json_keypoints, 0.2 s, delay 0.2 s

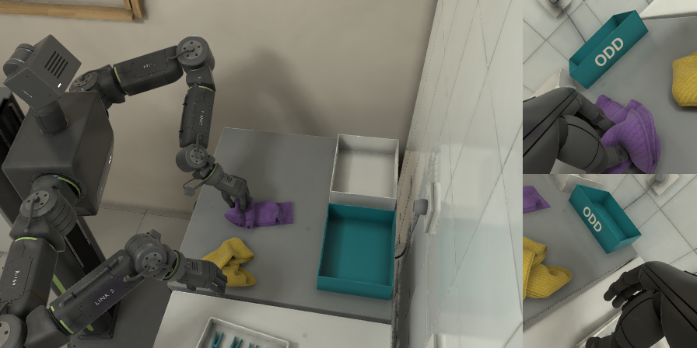R 418 -322 132, 0 0 -100, 99 15 0, 44, tips 12 11 104, 18 67 105, 3 68 106, -10 68 102, -23 70 92. L 476 -29 36, 14 -6 -99, -96 24 -15, 5, tips 14 -28 105, 18 -46 106, 4 -44 106, -11 -40 103, -23 -40 92. Base. Camera 617 -899 1160, -5 66 -75, 100 1 -6
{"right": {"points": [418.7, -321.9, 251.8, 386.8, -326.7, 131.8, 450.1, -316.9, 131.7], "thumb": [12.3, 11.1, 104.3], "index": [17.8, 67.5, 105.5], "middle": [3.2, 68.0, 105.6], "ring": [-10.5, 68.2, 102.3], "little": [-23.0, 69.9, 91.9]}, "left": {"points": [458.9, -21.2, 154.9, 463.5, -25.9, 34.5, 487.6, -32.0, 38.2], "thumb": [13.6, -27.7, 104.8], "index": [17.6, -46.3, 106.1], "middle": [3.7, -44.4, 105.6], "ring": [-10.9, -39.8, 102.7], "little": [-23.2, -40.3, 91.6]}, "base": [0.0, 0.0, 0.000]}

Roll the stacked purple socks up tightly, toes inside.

{"right": {"points": [419.0, -322.0, 251.7, 387.1, -326.9, 131.7, 450.6, -317.1, 131.6], "thumb": [12.5, 11.3, 104.3], "index": [17.8, 67.0, 105.5], "middle": [3.3, 68.1, 105.6], "ring": [-10.4, 68.4, 102.3], "little": [-22.8, 69.7, 91.8]}, "left": {"points": [496.4, -21.2, 168.8, 464.2, -20.9, 52.7, 483.3, -25.4, 49.1], "thumb": [13.9, -44.4, 99.0], "index": [17.0, -35.2, 102.1], "middle": [3.8, -39.9, 103.7], "ring": [-10.5, -38.4, 102.1], "little": [-23.0, -40.5, 91.5]}, "base": [-0.1, 0.2, 0.000]}
